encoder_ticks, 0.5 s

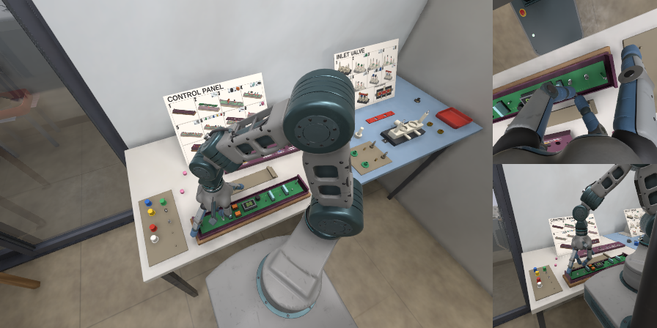R joints 61 -111 15 125 0 40 24, 340 98 92, 0 0 -100, 89 45 0, 5, tips 0 -12 158, 107 0 151, 0 12 158, -114 0 146. Torso joints 595. Base. Head -23 52. Camera 10 135 759, 56 -24 -79, -39 -92 0
2743,780,2217,3474,2045,2498,2321,5,0,-12,158,107,0,151,0,12,158,-114,0,146,595,0,0,2048,1789,2645

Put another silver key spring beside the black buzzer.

2907,868,2143,3592,2045,2456,2418,0,0,-7,156,107,0,151,0,5,154,-115,0,147,595,0,0,2048,1791,2645
